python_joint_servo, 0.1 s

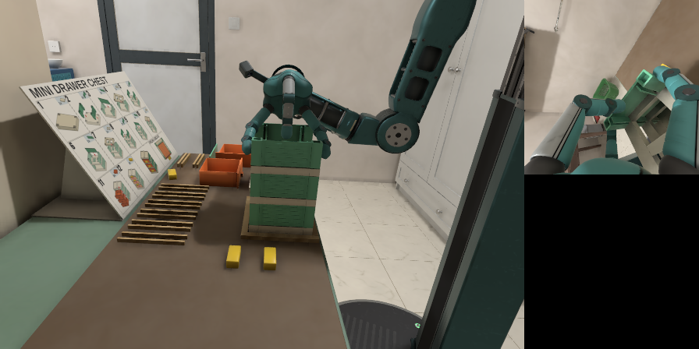R joints -13 3 109 108 -91 113, 292 293 221, -33 85 -41, 14 -38 -91, 94, tips 0 14 135, 65 37 152, -67 39 151. Torso joints 662. Base. Camera 138 769 345, 35 -86 -38, -92 -40 5
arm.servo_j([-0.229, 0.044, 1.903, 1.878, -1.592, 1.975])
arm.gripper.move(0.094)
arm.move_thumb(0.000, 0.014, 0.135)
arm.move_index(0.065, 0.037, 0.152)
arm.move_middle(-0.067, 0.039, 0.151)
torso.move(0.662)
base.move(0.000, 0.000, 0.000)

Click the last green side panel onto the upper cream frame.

arm.servo_j([-0.230, 0.044, 1.896, 1.877, -1.595, 1.967])
arm.gripper.move(0.080)
arm.move_index(0.055, 0.032, 0.154)
arm.move_middle(-0.058, 0.033, 0.153)
